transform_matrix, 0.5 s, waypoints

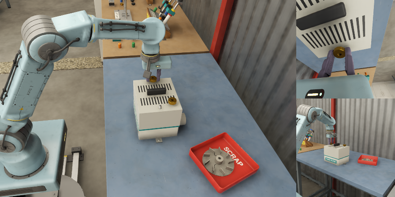R 566 116 165, 0 0 -100, -100 4 0, 28. Base. Camera 437 -581 715, 13 72 -68, 99 -15 3
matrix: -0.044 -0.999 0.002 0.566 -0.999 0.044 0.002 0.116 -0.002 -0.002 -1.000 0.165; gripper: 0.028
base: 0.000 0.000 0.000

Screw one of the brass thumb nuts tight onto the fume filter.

matrix: -0.880 -0.475 -0.005 0.573 -0.475 0.880 0.004 0.128 0.003 0.006 -1.000 0.165; gripper: 0.000
